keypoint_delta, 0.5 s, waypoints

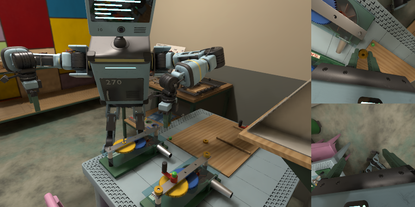R -559 377 823, 0 100 -1, -65 1 76, 110. L 67 460 814, 0 100 1, 46 -1 89, 26. Base. Camera 1308, 1 40 92, 100 -2 0

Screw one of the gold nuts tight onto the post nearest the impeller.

R500500500500499500500500500 L449495504477500493521499503 B500500500
